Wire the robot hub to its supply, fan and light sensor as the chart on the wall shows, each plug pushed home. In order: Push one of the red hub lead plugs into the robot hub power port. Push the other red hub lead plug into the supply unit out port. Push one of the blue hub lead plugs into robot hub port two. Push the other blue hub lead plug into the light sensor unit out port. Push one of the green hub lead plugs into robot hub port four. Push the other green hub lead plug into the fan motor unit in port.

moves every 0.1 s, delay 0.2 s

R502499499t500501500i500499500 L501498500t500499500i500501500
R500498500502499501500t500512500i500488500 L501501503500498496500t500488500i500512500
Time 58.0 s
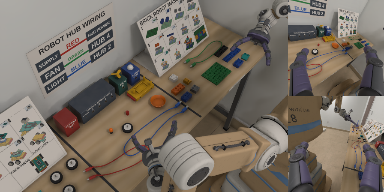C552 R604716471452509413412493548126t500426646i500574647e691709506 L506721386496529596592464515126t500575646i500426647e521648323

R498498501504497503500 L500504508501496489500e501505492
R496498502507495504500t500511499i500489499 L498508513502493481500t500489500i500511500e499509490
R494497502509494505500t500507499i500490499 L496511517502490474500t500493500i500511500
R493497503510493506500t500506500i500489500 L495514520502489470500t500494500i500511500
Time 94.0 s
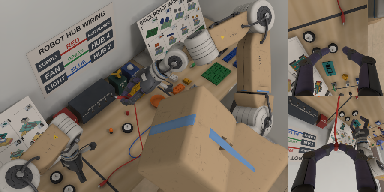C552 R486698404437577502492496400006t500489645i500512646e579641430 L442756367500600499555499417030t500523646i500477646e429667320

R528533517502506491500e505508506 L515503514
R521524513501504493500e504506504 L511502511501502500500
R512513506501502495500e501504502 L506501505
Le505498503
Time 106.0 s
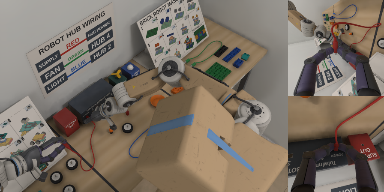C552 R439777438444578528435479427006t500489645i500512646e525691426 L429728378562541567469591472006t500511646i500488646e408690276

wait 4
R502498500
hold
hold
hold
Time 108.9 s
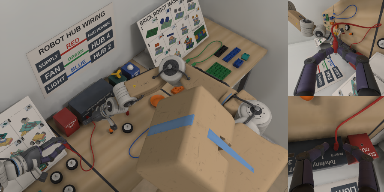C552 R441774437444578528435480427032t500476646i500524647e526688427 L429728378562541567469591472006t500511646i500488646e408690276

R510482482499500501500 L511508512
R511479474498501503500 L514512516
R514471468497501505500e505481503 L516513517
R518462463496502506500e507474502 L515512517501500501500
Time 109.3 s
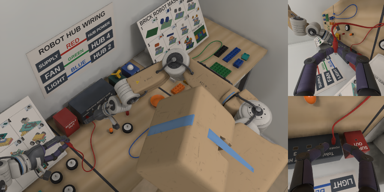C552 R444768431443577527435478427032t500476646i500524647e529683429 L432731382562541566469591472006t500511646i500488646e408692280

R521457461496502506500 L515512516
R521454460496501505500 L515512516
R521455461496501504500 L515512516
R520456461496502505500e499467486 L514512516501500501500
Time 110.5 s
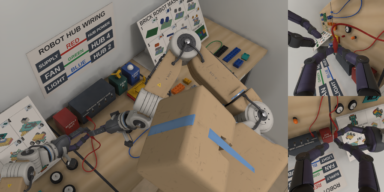C552 R456735396431569522437459434032t500476646i500524647e528660420 L445744397562541567468591474006t500511646i500488646e412700294

hold
R502498500
hold
hold
hold
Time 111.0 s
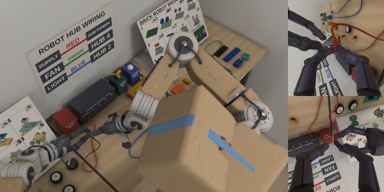C552 R455736396431569522437459434032t500476646i500524647e528661421 L445744397562541567468591474006t500511646i500488646e412700294

R500502500t500502500i500498500
R498506501t500506498i500490497
R496509501t500504500i500495500
R495510500t500508498i500488497
R495509499501499501500t500500501i500501501
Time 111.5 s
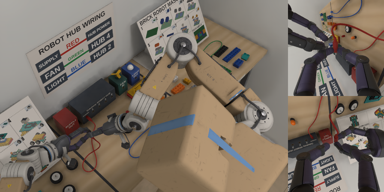C552 R453740397431570522437459434021t500480645i500518645e527663421 L445744397562541567468591474006t500511646i500488646e412700294

R496508499t500506498i500491497
R497507499t500497502i500505502
R498505499t500498501
hold
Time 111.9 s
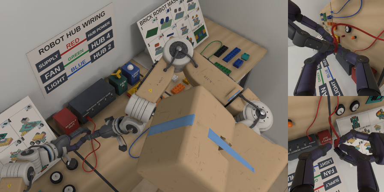C552 R451743396431569522438459433013t500484644i500513644e525667420 L445744397562541567468591474006t500511646i500488646e412700294

hold
R502499500
hold
Rt500505500i500495500
hold
R501499499t500505500i500495500
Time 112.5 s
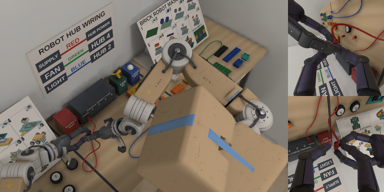C552 R450744396431569522438459433022t500480646i500519647e524668420 L445744397562541567468591474006t500511646i500488646e412700294

Rt500505500i500495500
Rt500505500i500495500
Rt500505500i500495500
Rt500504498i500492497
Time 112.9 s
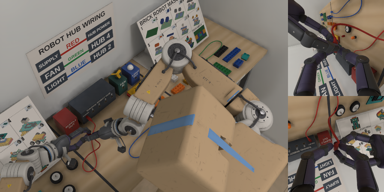C552 R450744396431569522438459433010t500487646i500514647e524668420 L445744397562541567468591474006t500511646i500488646e412700294

Rt500514493i500478489
Rt500522487i500467479
Rt500524486i500465477
Rt500524487i500465478
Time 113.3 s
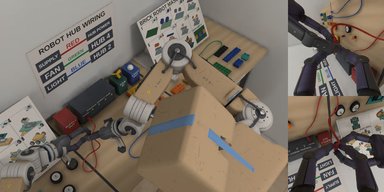C552 R450744396431569522438459433007t500488646i500512647e524668420 L445744397562541567468591474006t500511646i500488646e412700294

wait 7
Lt500496498i500507497
Lt500501500i500501500
Lt500502500i500498500
Lt500504500i500496500
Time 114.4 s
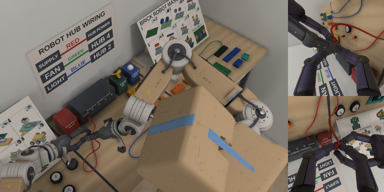C552 R450744396431569522438459433005t500489645i500511646e524668420 L445744397562541567468591474007t500511646i500487646e412700294

Lt500512500i500490500
Li500488500
Lt500508500i500493500
Li500498500
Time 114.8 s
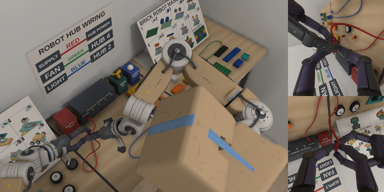C552 R450744396431569522438459433005t500489645i500511646e524668420 L445744397562541567468591474025t500521646i500479647e412700294

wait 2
L499497497
L494494492
R501500502 L490491487
R499504507 L488490484
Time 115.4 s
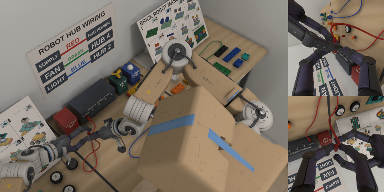C552 R450744396431569522438459433005t500489645i500511646e524668420 L444744397562541567468591474030t500524646i500477647e412700293

R495512516500500498500e505509509 L487491483
R491520527502499495500e505513510 L488494484
R486528535503498493500e503518509 L491497485
R481535538503498493500 L493498487
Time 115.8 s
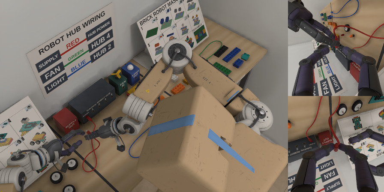C552 R448748401432570522437461433005t500489645i500511646e526671423 L438740390562541567468591474030t500524646i500477647e410698286

R478537532502498495500 L495499490
R477538522 L497499493
R480535512 L498499495
R486529503
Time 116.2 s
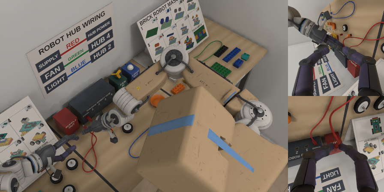C552 R438766416439576523436469430005t500489645i500511646e523683423 L435740385562541567468591474030t500524646i500477647e409697282

R491523499e490520487 L501498499
R495517497
R498510497 L501498499
hold
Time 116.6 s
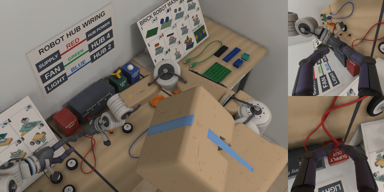C552 R433776417439576523436469430005t500489645i500511646e520691419 L434740384562541567468591474030t500524646i500477647e409697282

hold
L502499500
hold
R501499500
hold
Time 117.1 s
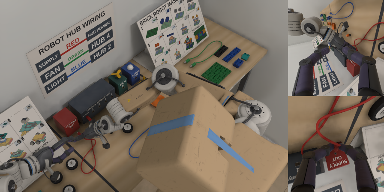C552 R433778417438575523436469430005t500489645i500511646e519693418 L434740384562541567468591474030t500524646i500477647e409697282

R499499502
R496498505
R494498507
R493499508501499501500
R494499507
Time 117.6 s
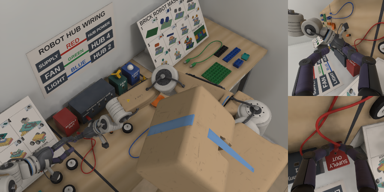C552 R431778418438575523436469430005t500489645i500511646e519693418 L434740384562541567468591474030t500524646i500477647e409697282

R495498506
R496498505
R496498505
R497498504
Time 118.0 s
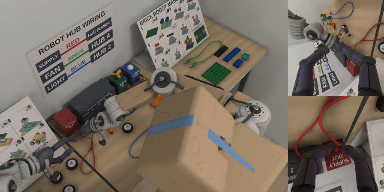C552 R428778421438575523437469429005t500489645i500511646e518695416 L434740384562541567468591474030t500524646i500477647e409697282

R498498503
hold
hold
R499498503
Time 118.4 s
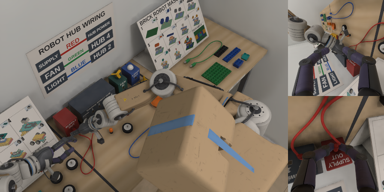C552 R427778422438575523437469429005t500489645i500511646e518696415 L434740384562541567468591474030t500524646i500477647e409697282

R498498505
R497498506
R496497506
R496497506
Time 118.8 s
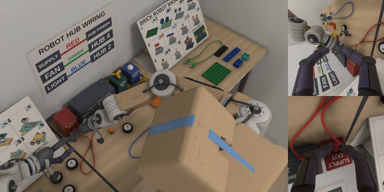C552 R426778423438575522437469429005t500489645i500511646e517696415 L434740384562541567468591474030t500524646i500477647e409697282

R496497506
hold
R499497504
hold
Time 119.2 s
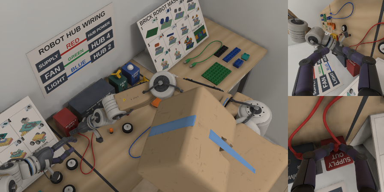C552 R425778423438575522437469429005t500489645i500511646e517696414 L434740384562541567468591474030t500524646i500477647e409697282

hold
R500497502
R502497501
R503498500
R504498499
hold
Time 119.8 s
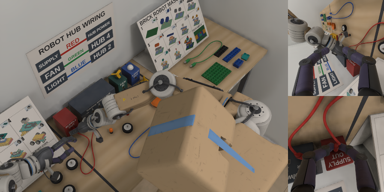C552 R425778423438575523437469429005t500489645i500511646e517696415 L434740384562541567468591474030t500524646i500477647e409697282

hold
Rt500518491i500472485
Rt500506497i500490496
Rt500499500i500501500
Rt500497500i500503500
Rt500495500i500504500
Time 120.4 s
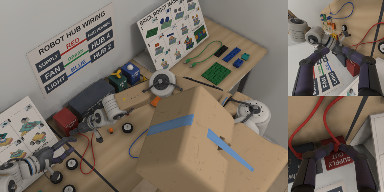C552 R426778423437575523437469429008t500488645i500512647e517696415 L434740384562541567468591474030t500524646i500477647e409697282

Rt500489500i500510500
hold
Ri500507500
hold
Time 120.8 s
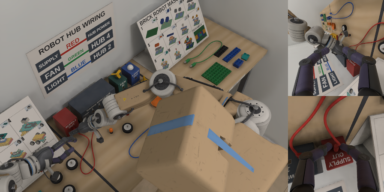C552 R426778423438575523437469429025t500478646i500520647e518696415 L434740384562541567468591474030t500524646i500477647e409697282

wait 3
R502497500
R505491500
R509484500
R514477498 L501499499
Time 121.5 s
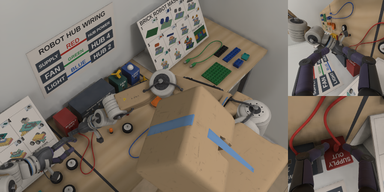C552 R426777423438575523437469429031t500476646i500523647e518695416 L434740384562541567468591474030t500524646i500477647e409697282

R519473495500499499500 L499499499500500502500
R527471489501494496500 L494501497500498507500
R535472482502488492500 L488503494500495513500
R544473474503482488500e515463511 L483505492500493519500
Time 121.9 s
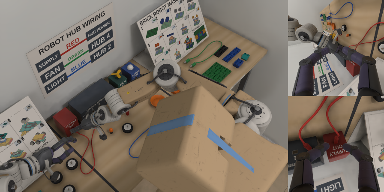C552 R432768422438575522438470428031t500476646i500523647e523685423 L433741384561542567466591474030t500524646i500477647e409696281

R549474468503479486500e516462508 L480507491499492522500
R553475466503477486500e518464507 L477508490499492524500
R552476466502477487500e518468505 L477508490498493524500
R552477467501477488500e519470504 L478508491497493523500e499487494
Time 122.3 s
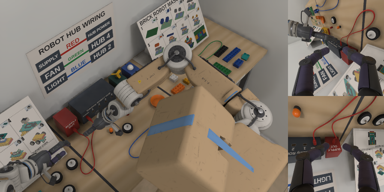C552 R453756408447585509458483411031t500476646i500523647e531670427 L423745380537558573443576469030t500524646i500477647e408691274

R549477468500478489500e519473503 L479507492496493522500
R543480473500480491500 L482506493496495519500
R534484478500484493500 L486505494497496515500
R520491487499491495500 L492502497498498509500
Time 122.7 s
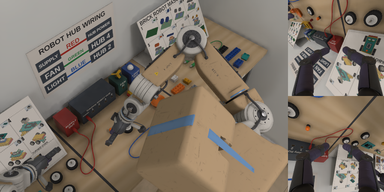C552 R471748396458591497482488402031t500476646i500523647e539658429 L414748377514568572427556461030t500524646i500477647e408687272

hold
hold
hold
hold
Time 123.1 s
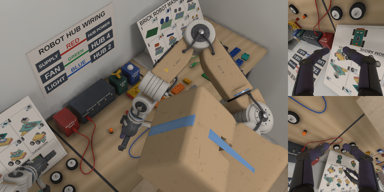C552 R477746391463593492492489401031t500476646i500523647e540656429 L410750376505570571422547459030t500524646i500477647e408687272

hold
B500498500
B500492499
B501483499
B501473498
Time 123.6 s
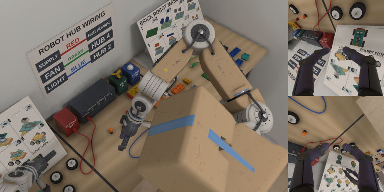C552 R478746392463593492492488401031t500476646i500523647e541656430 L411750377505570571422548459030t500524646i500477647e409686273

B501464498
B502456497
B502448496
B502442496
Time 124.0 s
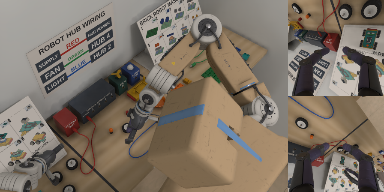C552 R488746403463593492491488401031t500476646i500523647e552656441 L421749389506570571422548459030t500524646i500477647e418686285

B502436496
B502433495
B502430495
B502428495
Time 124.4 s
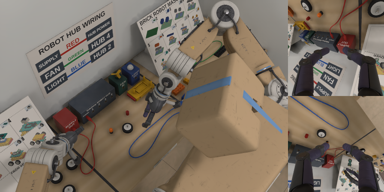C552 R507746423463593493490488401031t500476646i500523647e571656460 L440749410506570571422548460030t500524646i500477647e435686306

B502427495
B503428495
B503432495
B502435496
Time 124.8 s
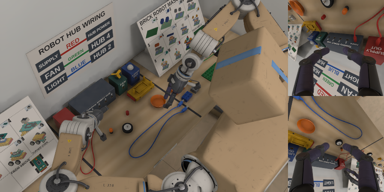C552 R526746443463593493489488401031t500476646i500523647e593656481 L459749431507570571421547461030t500524646i500477647e455686329

B501440496
B502447496
B502454497
B501461497
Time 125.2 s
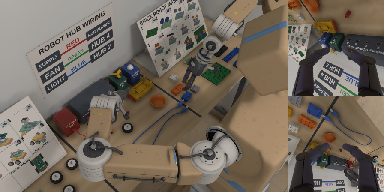C552 R547746465463593494488488401031t500476646i500523647e611656499 L480749453508570571420547462030t500524646i500477647e472686349

B501470498
B501481499
B500490499
hold
